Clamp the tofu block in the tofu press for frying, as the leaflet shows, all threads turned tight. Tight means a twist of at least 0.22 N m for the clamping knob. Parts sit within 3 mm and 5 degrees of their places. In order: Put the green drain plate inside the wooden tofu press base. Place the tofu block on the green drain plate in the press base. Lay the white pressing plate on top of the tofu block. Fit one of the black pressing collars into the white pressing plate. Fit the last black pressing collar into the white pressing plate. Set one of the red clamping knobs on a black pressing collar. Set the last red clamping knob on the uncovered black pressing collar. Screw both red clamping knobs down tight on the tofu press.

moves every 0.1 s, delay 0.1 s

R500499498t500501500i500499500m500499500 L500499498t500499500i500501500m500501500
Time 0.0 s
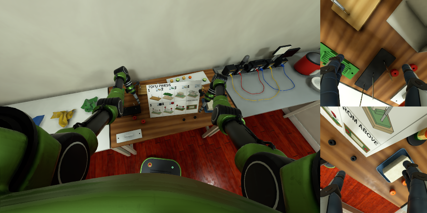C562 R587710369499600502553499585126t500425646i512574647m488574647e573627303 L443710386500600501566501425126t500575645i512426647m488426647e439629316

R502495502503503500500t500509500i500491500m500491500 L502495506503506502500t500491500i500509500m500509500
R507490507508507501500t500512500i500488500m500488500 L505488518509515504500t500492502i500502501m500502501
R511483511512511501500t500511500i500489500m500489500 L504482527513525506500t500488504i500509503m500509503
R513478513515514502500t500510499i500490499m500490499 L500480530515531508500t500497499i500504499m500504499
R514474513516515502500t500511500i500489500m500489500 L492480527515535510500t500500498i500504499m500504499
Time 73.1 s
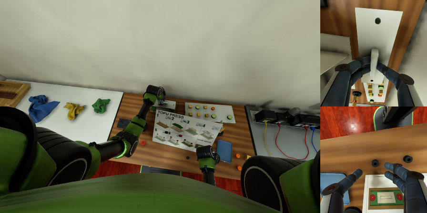C562 R575724268500600500402500519049t500466645i512532646m488532647e549641190 L505708372523597493520503598008t500513644i512487646m488488646e456651279

L499504500
hold
hold
hold
hold
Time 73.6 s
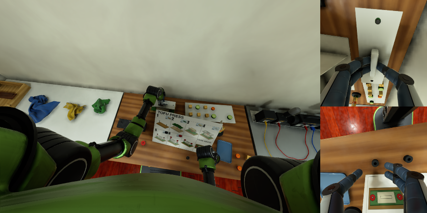C562 R575724268500600500402500519049t500466645i512532646m488532647e549641189 L504710372523597493520502598008t500513644i512487646m488488646e456651279

hold
L500506499
L500512499
L500515499
L499512499
L499507499
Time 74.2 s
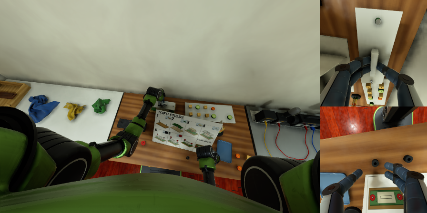C562 R575724268500600500402500519049t500466645i512532646m488532647e549641189 L505714372523597493520503598008t500513644i512487646m488488646e456650279

hold
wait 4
L500498500
hold
hold
hold
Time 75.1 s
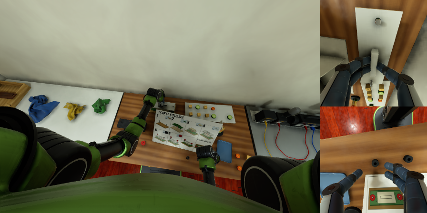C562 R575724268500600500402500519049t500466645i512532646m488532647e549641189 L505715373523597493520502598008t500513644i512487646m488488646e456650280

R498512498500501500500t500505500i500495500m500494500 L500499499t500492497i500508497m500509496
R496523498500502500500 Lt500501500i500501500m500501500
R496530498t500505500 Lt500501500i500498500m500498500
R498528499t500505500i500495500m500494500 L500497499t500502500i500497500m500497500
R499518499t500505500i500495500m500494500 L498488498501499500500t500503500i500496500m500496500
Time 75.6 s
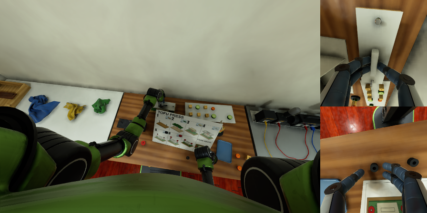C562 R574733267500600500402500520038t500471646i512527646m488526647e551643192 L505715373523597493520502598013t500515645i512485646m488486646e456650280

R499508499t500505500m500494500 L494478496503496499500t500508500i500492500m500491500
Rt500505500i500495500m500494500 L488475492506491498500t500517500i500484500m500484500
Rt500505500i500495500m500494500 L481477489509486497500t500519500i500481500m500481500
Rt500505500m500494500 L476480485511482497500
R500500499t500505500i500495500m500494500 L474482483512481496500t500508500i500491500
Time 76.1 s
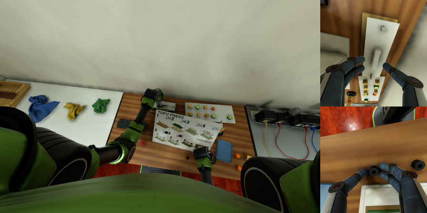C562 R574735267500600500402500520023t500479645i512520646m488518647e551643193 L499706370526596506505492600050t500534645i512467646m488467646e452654269

Rt500505500i500496500m500494500 L472483481512480496500m500496500
Rt500505500i500496500m500494500 L471484479511480495500
Rt500501500i500495500m500499499 L469484476511480495500
Rt500499500m500499499 L467484474510480495500
Ri500495500 L466485471509480495500
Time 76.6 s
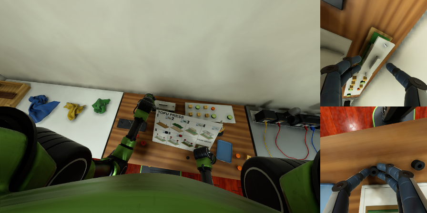C562 R574735268500600500402500520016t500482646i512514646m488515647e551643193 L486698361527591531473476593057t500537645i512464646m488464646e443656247

Ri500495500 L465486468507479494500
Ri500495500 L465489463505478494500
Rt500503499i500499499m500498499 L465491460503477495500
Rt500507498i500498499m500496499 L467495457500477496500
Rt500509497i500497498m500494498 L469499455497477496500
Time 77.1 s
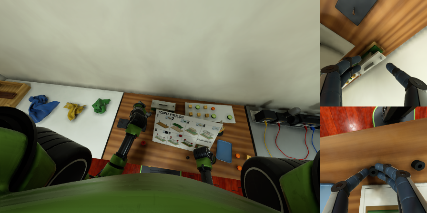C562 R574735268500600500402500520014t500482645i512512647m488515646e551643193 L470693345521586546442473577057t500537645i512464646m488464646e434652227

Rt500506498m500495499 L472505456493478497500
Rt500506498i500496498m500494498 L474511457490479498500
R500500500i500495498 L477518461488480499500
L479523463486481500500
L483528467485482500500
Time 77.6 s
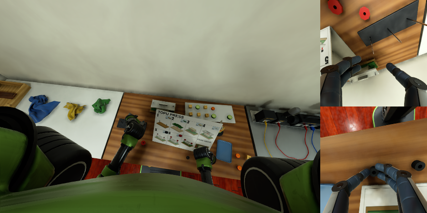C562 R574735268500600500402500520013t500484645i512512646m488515647e551643193 L458699326510592539419485557057t500537645i512464646m488464646e428648218

L486532470484483500500
L489534474483483501500
Rt500506498 L491535478482484501500
Rm500493498 L493534482482485501500
L495533485483486501500
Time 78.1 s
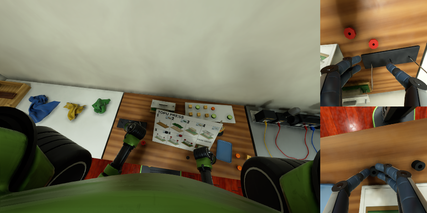C562 R574735268500600500402500520013t500484645i512512646m488514647e551643193 L453714314502599516407496536057t500537645i512464646m488464646e431650222

Rt500507498 L496528488486487501500
Ri500494498 L497521492489490501500
L498512496493494501500
hold
Rm500493497 L500501499
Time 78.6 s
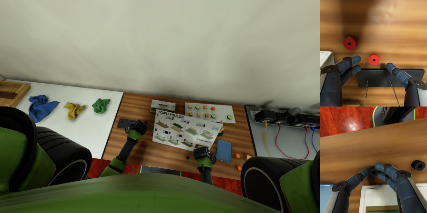C562 R574735268500600500402500520012t500484645i512511646m488514647e551643193 L451723310500600500403500524057t500537645i512464646m488464646e435652228

Rt500508497
hold
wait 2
L500500500
R501500501 L500501500
hold
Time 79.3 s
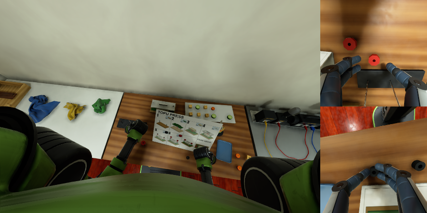C562 R574735268500600500402500520012t500484645i512511646m488514646e551643193 L451723310500600500403500524057t500537645i512464646m488464646e435652228

hold
hold
R500487500500501500500
R502473502501503500500
R508461506505509498500
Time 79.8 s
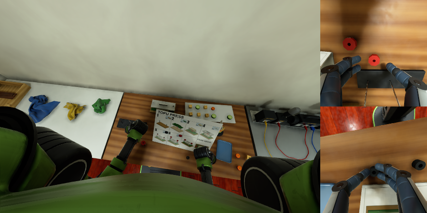C562 R575733268500600500402500521012t500484645i512512646m488514646e550642192 L451723310500600500403500524057t500537645i512464646m488464646e435652228

R515456512509516496500
R521452518512522494500
R525449521513524494500
R527448524513524494500
R528448525514523494500
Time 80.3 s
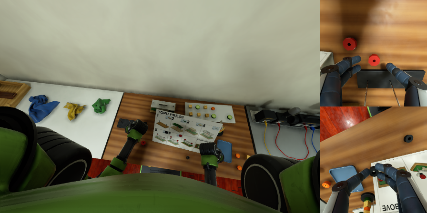C562 R583712275509599514412501547012t500484645i512512646m488514646e543642193 L451723310500600500403500524057t500537645i512464646m488464646e435652229

R529449527515522495500
R530451528515522496500
R531453531516521497500
R531455533517521498500
R531458536519520500500
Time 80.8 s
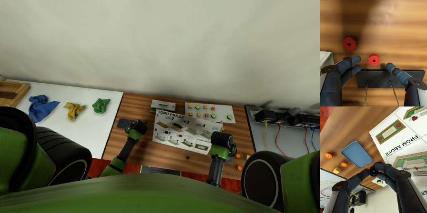C562 R596690288523592532433491574012t500484645i512512646m488514646e540648206 L451723310500600500403500524057t500537645i512464646m488464646e435652228

R530462540520520502500
R526468546522519503500
R520473552522519505500
R512481557522518507500
R503488561522517510500
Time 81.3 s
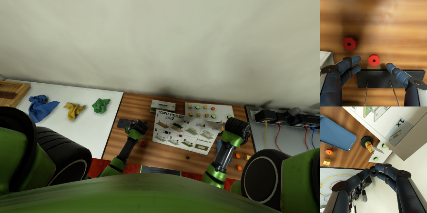C562 R608674309532580551459463583012t500484645i512512646m488514646e547654225 L451723310500600500403500524057t500537645i512464646m488464646e435652228

R493496562521516512500
R485501561519515513500
R476506557516516515500
R469511554514516516500
R462516548511517518500
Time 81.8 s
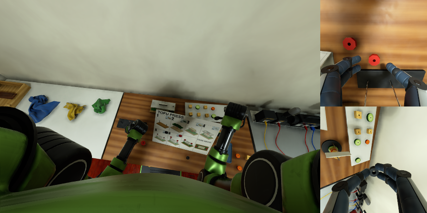C562 R603673337533569564490435575012t500484645i512512646m488514646e555656240 L451723310500600500403499524057t500537645i512464646m488464646e434652228

R457520543508518518500
R452523536505519519500
R448525531502519519500
R445525525499519520500
R443525521496520520500 L500499499
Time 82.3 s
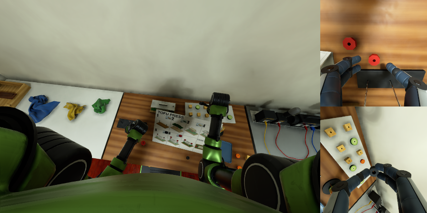C562 R583683355533572561530431566012t500484645i512512646m488514646e556655252 L451723310500600500403499524057t500537645i512464646m488464646e435652228

R441524518493520520500
R441524515491520519500
R441523512489521519500
R441522510487521519500
R443521508486521519500
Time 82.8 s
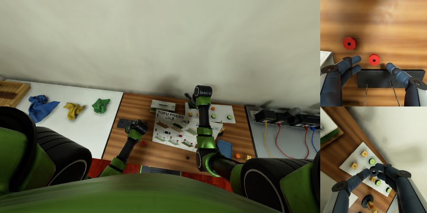C562 R557694362527587541567452556012t500484645i512511646m488514646e554652266 L451723310500600500403500524057t500537645i512464646m488464646e435652228

R445520507485521518500 L500500499
R450518505484521518500
R455517504484521517500
R464515502486519515500
R472513501488516512500
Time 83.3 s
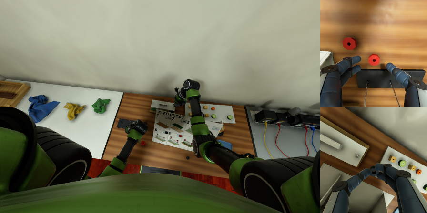C562 R534703365511599512592485537012t500484645i512511646m488514646e551647279 L452723310500600500403500524057t500537645i512464646m488464646e435652228

R481509500491512509500
R488506500494508507500
R494503499497505504500
R498501499
hold
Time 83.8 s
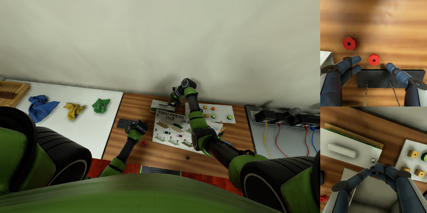C562 R527707365500600500597500523012t500484645i512512646m488514646e551645283 L452723310500600500403500524057t500537645i512464646m488464646e435652228

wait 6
R500499498
hold
hold
hold
R499503505500500499500t500507498m500492497
R498507510501500498500
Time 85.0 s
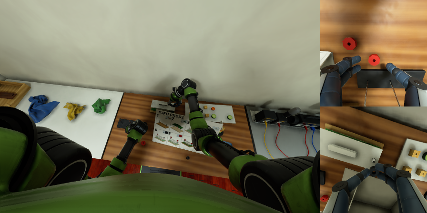C562 R526707365500600500597500523012t500484645i512511646m488514646e551645283 L452723310500600500403500524057t500537645i512464646m488464646e435652228

R498508510
R499508505
R500507501500500499500
R500505499
R501504499
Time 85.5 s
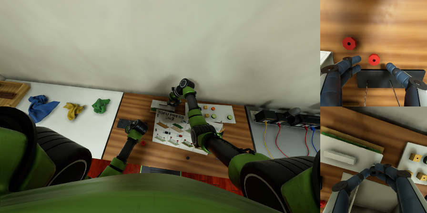C562 R526711368503600500597497523012t500483645i512511646m488514646e550643286 L452723310500600500403500524057t500537645i512464646m488464646e435652227

R501504499
R501505499
R500505499
hold
hold
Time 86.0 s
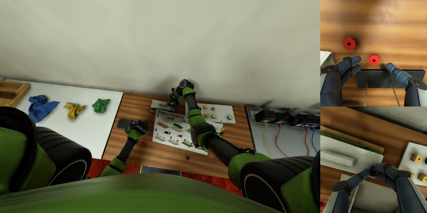C562 R526713368503600500597497523012t500483645i512511646m488514646e550643287 L452723310500600500403500524057t500537645i512464646m488464646e435652228

hold
R500505499
R500511499
R500510499
hold
hold
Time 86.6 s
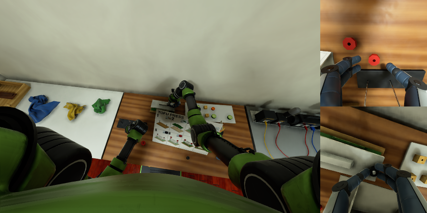C562 R526716368503600500597497523012t500484645i512511646m488514646e550642288 L452723310500600500403500524057t500537645i512464646m488464646e435652228

hold
Rt500504499i500497499m500496499
Rt500499500i500499500m500499500
Rt500498500i500502500m500502500
R500498498t500497500i500503500m500503500
R500486497501501501500t500496500i500504500m500504500
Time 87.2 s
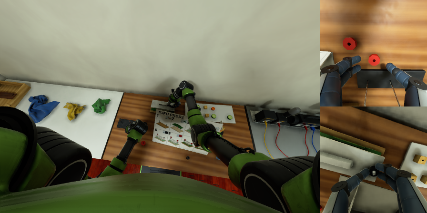C562 R526716368503600500597497523016t500482645i512513646m488516647e550642287 L452723310500600500403500524057t500537645i512464646m488464646e435652228

R500472496503502502500t500492500i500511500m500508500
R500462491508506505500t500491500i500513500m500510500
R500457484512509507500
R500454477514512509500i500506500
R500451475516513510500t500499500
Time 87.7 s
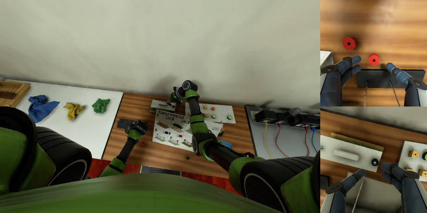C562 R526700364496599513599503513037t500472645i512526647m488526647e552650272 L452723310500600500403500524057t500537645i512464646m488464646e435652227

R500450473516514510500
R500450472516514510500
R501450470515514511500
R501449467515514511500
R502450464514515511500
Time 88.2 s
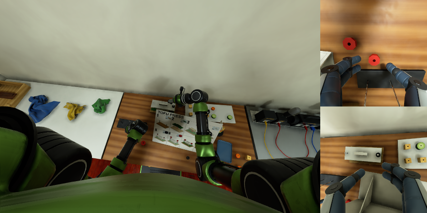C562 R526678352486591538598518494038t500472645i512527647m488527647e554655247 L452723310500600500403500524057t500537645i512464646m488464646e435652228

R503452461513516511500
R504457457511517512500
R505464453508518512500
R507480448504520512500
R509497445500520511500
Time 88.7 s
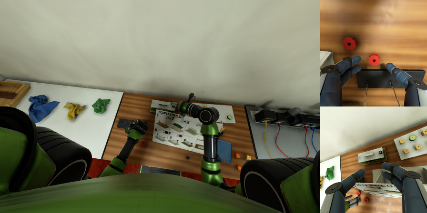C562 R527660334484582555589536473038t500472645i512527647m488527647e556653218 L452723310500600500403500524057t500537645i512464646m488464646e435652228

R511517445495520509500
R513531447491519507500
R515540451489517505500
R516545454488516504500
R517547457487515503500
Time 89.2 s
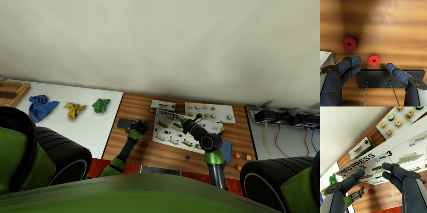C562 R533673311490587549573540444038t500472645i512527647m488527647e558640188 L452723310500600500403500524057t500537645i512464646m488464646e435652229

R517549458486515502500
R517549459485514501500
R517549459485514500500
R517550460484514500500
R516551461484514500500
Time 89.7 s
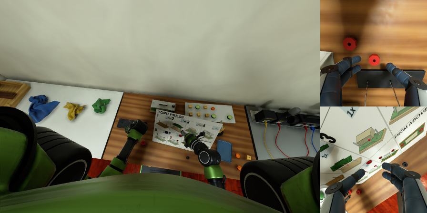C562 R541696292496595529557526422038t500472645i512527647m488527647e559631177 L452723310500600500403500524057t500537645i512464646m488464646e435652229

R516551462484514500500
R515550463484515500500
R514546467485514500500
R512541472487513500500
R509532479490510500500
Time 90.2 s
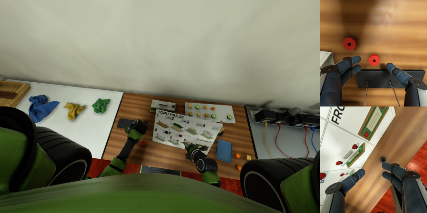C562 R547718276500600507538506408038t500472645i512527647m488527647e555630176 L451723310500600500403500524057t500537645i512464646m488464646e435652229

R506523486493507500500
R503512493496504500500
R502505497
hold
R500500500
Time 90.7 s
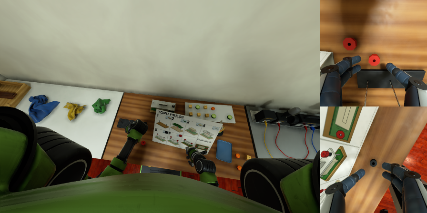C562 R549724272500600500532500405038t500472645i512527647m488527647e553631177 L452723310500600500403500524057t500537645i512464646m488464646e435652229

hold
hold
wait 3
R500500501
hold
hold
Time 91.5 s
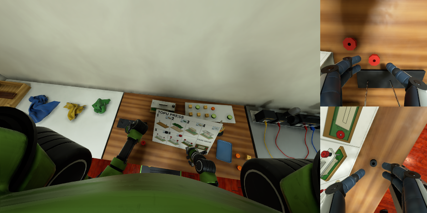C562 R549724272500600500532500405038t500472645i512527647m488527647e554631177 L452723310500600500403500524057t500537645i512464646m488464646e435652229

hold
R500512502499500499500t500505500i500495500m500495500
R500524503
R500531502t500505500i500495500m500495500
R501529500t500505500i500495500m500495500
R500519500t500505500i500495500m500495500
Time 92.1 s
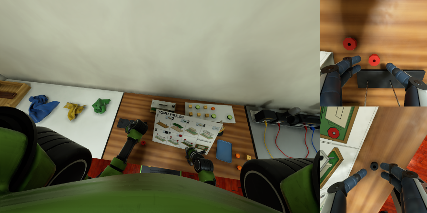C562 R549732272501600499532499405028t500477645i512522647m488522647e555635181 L451723310500600500403500524057t500537645i512464646m488464646e435652229

Rt500505500i500495500m500495500
Rt500505500i500495500m500495500
Rt500505500i500495500m500495500
Rt500505500i500495500m500495500
Rt500500499i500495500m500495500
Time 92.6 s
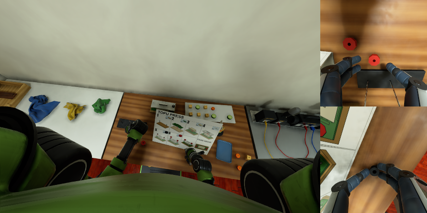C562 R549735273501600500532499405016t500483646i512516647m488516647e556635182 L452723310500600500403500524057t500537645i512464646m488464646e435652229

Rt500503499i500498499m500498499
Rt500506497i500496498m500496498
Rt500510496i500495497m500495497
hold
Ri500494498m500494498
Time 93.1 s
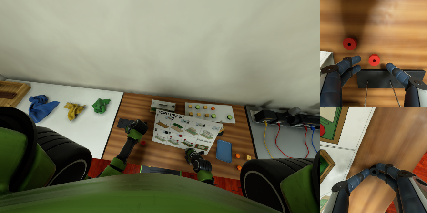C562 R549735272501600499532499405013t500484645i512515646m488514646e556635182 L452723310500600500403500524057t500537645i512464646m488464646e435652229

Rt500508498
Rt500507498
R500498500
R500486501501500500500
R498473503502499501500
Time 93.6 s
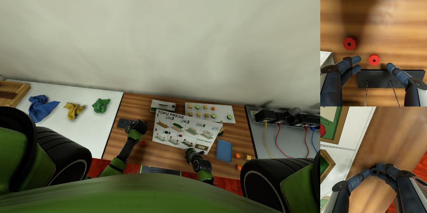C562 R549735272501600499532499405013t500485645i512515646m488515646e556635181 L452723310500600500403500524057t500537645i512464646m488464646e435652229

R494461509506497501500
R488456517510495502500
R484452525513493503500
R481450530514492504500
R480448532515492504500
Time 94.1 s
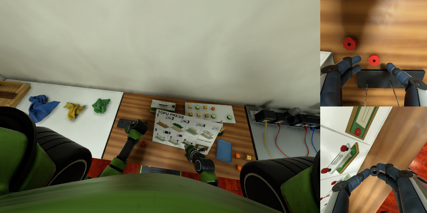C562 R545717280498599512538512408013t500485645i512515646m488515646e562631177 L452723310500600500403500524057t500537645i512464646m488464646e435652229

R479449533515492504500
R478450534514492504500
R477450535514492504500
R476450536514492504500
R476451536513492503500
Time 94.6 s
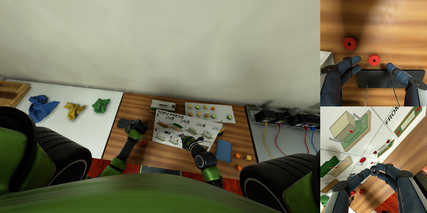C562 R535694295489594533547534419013t500485645i512515646m488515646e569633181 L452723310500600500403500524057t500537645i512464646m488464646e435652229

R476453537512492503500
R475454537512492503500
R474455539512492503500
R473457541511492502500
R472461544509492501500
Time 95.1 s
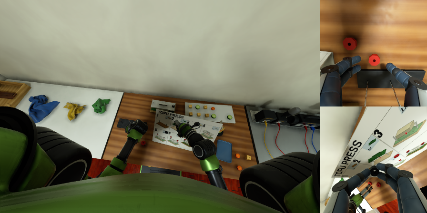C562 R524673313480585548555550433013t500485645i512515646m488515646e569642194 L451723310500600500403500524057t500537645i512464646m488464646e435652229

R471466546508492500500
R470474550506491499500
R470483553503491497500
R469495556500491496500
R469507555497492494500
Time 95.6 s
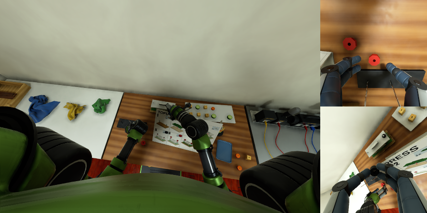C562 R511660335475581553564555446013t500485645i512515646m488515646e561654222 L452723310500600500403499524057t500537645i512464646m488464646e435652228

R469519552494492493500
R470529548491492492500
R471537543489492491500
R473543538487492491500
R474547534486493490500
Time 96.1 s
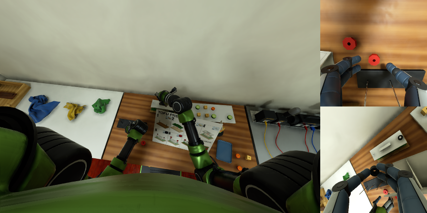C562 R497672357479590539576540449013t500485645i512515646m488515646e550655252 L452723310500600500403500524057t500537645i512464646m488464646e435652228

R475550531485493490500
R476552528484493489500
R477552525484493489500
R481547520485494489500
R485540514486495491500
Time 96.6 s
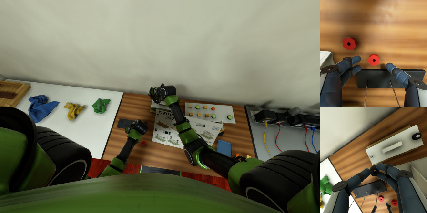C562 R486695370492599514586514451013t500485645i512515646m488515646e539647277 L452723310500600500403500524057t500537645i512464646m488464646e435652228

R490530509489496493500
R494521505492497495500
R498511501496498497500
R500504499
hold
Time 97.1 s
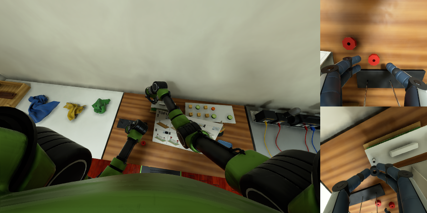C562 R483707373501600500589498455013t500485645i512515646m488515646e533640287 L452723310500600500403500524057t500537645i512464646m488464646e435652227

hold
hold
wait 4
R501499498
hold
R501499498
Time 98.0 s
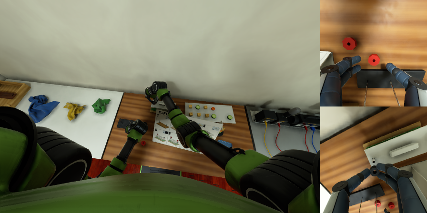C562 R483707373501600500589499455013t500485645i512515646m488515646e533640287 L452723310500600500403500524057t500537645i512464646m488464646e435652228

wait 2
R504502505499500499500t500506498i500493497m500493497
R506505510498500498500
R505507510
R503508505
R502507500
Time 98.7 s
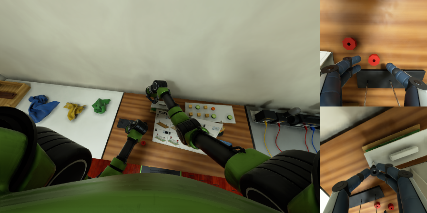C562 R484709376503600498589496455013t500484645i512514646m488514646e532637292 L452723310500600500403500524057t500537645i512464646m488464646e435652228

R501506499
R501505498
R501504498
R501504499
R500504500
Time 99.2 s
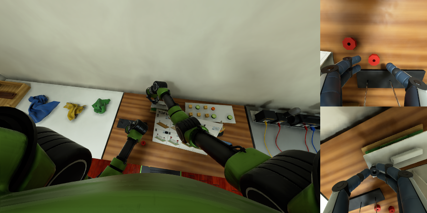C562 R484712376503600498589496455012t500484645i512514646m488514646e532636292 L452723310500600500403500524057t500537645i512464646m488464646e435652228

R501504499
hold
hold
hold
R500505499
